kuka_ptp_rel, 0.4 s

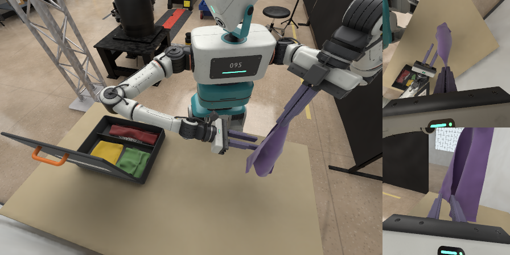R joints 82 54 -96 120 -44 15 -58, 421 30 223, 17 95 -28, 99 -17 0, 26. L joints 106 20 -57 82 99 -110 -173, 469 46 411, 16 -30 -94, 88 48 -1, 2. Torso joints 395. Base. Camera 746 -230 780, -61 4 -79, 10 99 -2

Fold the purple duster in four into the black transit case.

R: PTP_REL {A1 -0.24, A2 -0.19, A3 0.39, A4 -0.50, A5 0.19, A6 0.37, A7 -0.21}
R: GRIP(33.0)
L: GRIP(0.3)
